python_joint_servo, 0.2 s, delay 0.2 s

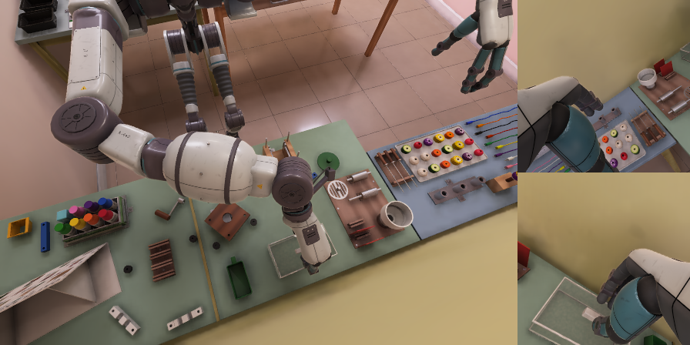R joints 122 9 -89 73 54 -71 65, 912 162 110, 0 0 -100, 100 9 0, 23, tips 21 36 153, 30 79 155, 6 80 154. L joints 99 100 -46 102 95 -69 6, 599 660 324, 0 0 -100, -100 0 0, 119, tips 22 14 152, 30 -130 154, 6 -130 154. Torso joints 293. Base. Camera 957 14 767, -41 12 -91, 27 96 0
right.servo_j([2.129, 0.157, -1.561, 1.274, 0.940, -1.241, 1.129])
right.gripper.move(0.023)
right.move_thumb(0.021, 0.036, 0.153)
right.move_index(0.030, 0.079, 0.155)
right.move_middle(0.006, 0.080, 0.154)
left.servo_j([1.729, 1.738, -0.806, 1.789, 1.650, -1.213, 0.103])
left.gripper.move(0.119)
left.move_thumb(0.022, 0.014, 0.152)
left.move_index(0.030, -0.130, 0.154)
left.move_middle(0.006, -0.130, 0.154)
torso.move(0.293)
base.move(0.000, 0.000, 0.000)

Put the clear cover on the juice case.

right.servo_j([2.100, 0.159, -1.568, 1.271, 0.910, -1.219, 1.138])
right.gripper.move(0.020)
right.move_thumb(0.021, 0.038, 0.153)
right.move_index(0.030, 0.076, 0.155)
right.move_middle(0.006, 0.078, 0.154)
